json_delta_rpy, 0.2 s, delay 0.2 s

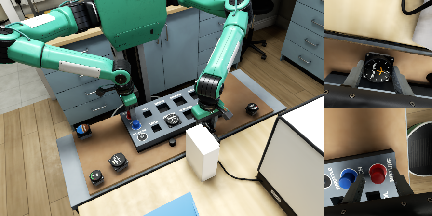R 498 -197 73, 0 0 -100, -100 0 0, 56. L 698 37 50, 0 0 -100, 0 -100 0, 55. Base. Camera 1215 -342 810, -65 26 -71, 44 90 -7

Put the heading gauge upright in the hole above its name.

{"right": {"position": {"x": -2.6, "y": -13.8, "z": 14.7}}, "left": {"position": {"x": -0.9, "y": 0.3, "z": 20.9}, "grip": 0.41}}
